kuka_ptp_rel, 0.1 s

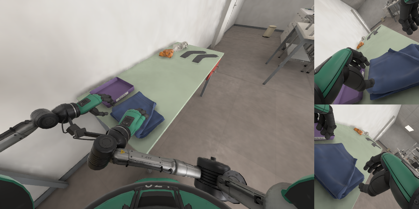R joints 27 -4 -75 110 -42 -115 71, 348 93 992, 37 -11 -92, 88 -28 39, 37, tips 15 21 124, 21 73 125, 4 73 125, -13 73 121, -28 76 109. L joints -29 67 13 128 73 -22 -12, 429 239 988, 38 -26 -89, -73 50 -46, 38, tips 15 -20 125, 21 -73 125, 4 -73 125, -13 -73 121, -28 -76 109. Torso joints 334. Base. Head 0 46. Camera 100 1 1389, 66 0 -75, 0 -100 0

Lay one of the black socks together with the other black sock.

R: PTP_REL {A1 0.06, A2 -0.20, A3 0.07, A4 -0.37, A5 0.08, A6 0.11, A7 0.01}
R: GRIP(36.5)
L: PTP_REL {A1 0.11, A2 0.25, A3 -0.17, A4 -0.34, A5 0.63, A6 0.24, A7 -0.44}
L: GRIP(38.2)
SET_base({forward 2.1, left -26.2, turn_left 1.73})
